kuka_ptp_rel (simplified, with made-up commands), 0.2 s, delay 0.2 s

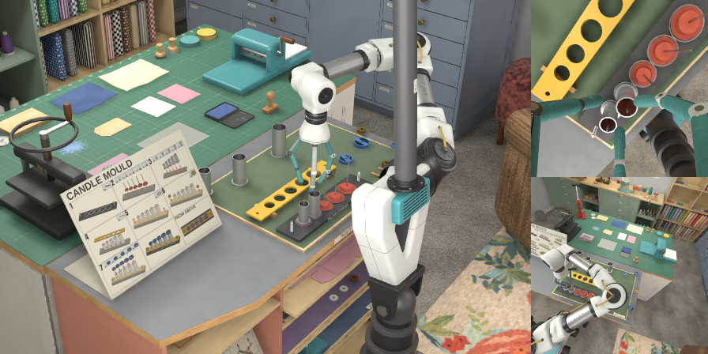R joints 130 47 -104 124 -66 85 64, 371 -108 990, 1 2 -100, -98 -17 -1, 46, tips 0 -31 199, 24 14 199, -25 15 199. Torso joints 256. Base. Camera -770 1439 2275, 54 -64 -55, -76 -65 1

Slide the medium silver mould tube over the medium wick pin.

PTP_REL {A1 -2.41, A2 -4.31, A3 -0.37, A4 -8.19, A5 -1.31, A6 0.29, A7 -3.85}
GRIP(58.1)
SET_thumb({thumb_x 0.0, thumb_y -1.1, thumb_z 0.3})
SET_middle({middle_x -0.9, middle_y 0.5, middle_z -0.1})
